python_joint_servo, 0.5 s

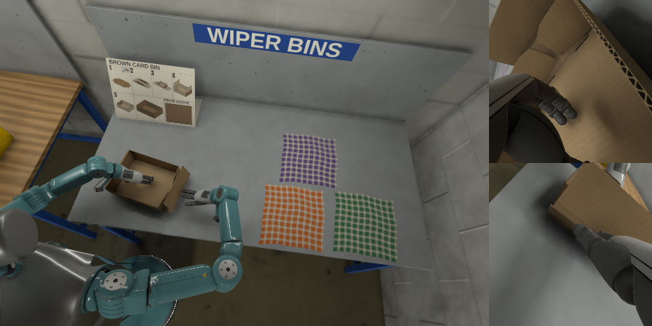R joints 62 70 -67 90 114 -65 -68, 447 -345 858, -7 1 -100, 23 97 0, 30, tips 55 104 75, 27 143 97, 4 154 101. L joints 52 13 -54 92 49 -68 -33, 503 -27 839, 25 3 -97, -12 99 0, 61, tips 15 -8 124, 21 -82 126, 4 -85 125. Torso joints 279. Base. Camera 140 -542 1978, 44 5 -90, 21 -98 5
right.servo_j([1.087, 1.213, -1.162, 1.564, 1.992, -1.138, -1.188])
right.gripper.move(0.030)
right.move_thumb(0.055, 0.104, 0.075)
right.move_index(0.027, 0.143, 0.097)
right.move_middle(0.004, 0.154, 0.101)
left.servo_j([0.902, 0.234, -0.942, 1.603, 0.861, -1.185, -0.567])
left.gripper.move(0.061)
left.move_thumb(0.015, -0.008, 0.124)
left.move_index(0.021, -0.082, 0.126)
left.move_middle(0.004, -0.085, 0.125)
torso.move(0.279)
base.move(0.000, 0.000, 0.000)

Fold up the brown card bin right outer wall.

right.servo_j([1.092, 1.202, -1.162, 1.590, 1.974, -1.128, -1.149])
right.gripper.move(0.031)
right.move_middle(0.004, 0.156, 0.099)
left.servo_j([0.904, 0.219, -0.964, 1.569, 0.840, -1.192, -0.567])
left.gripper.move(0.069)
left.move_index(0.024, -0.099, 0.124)
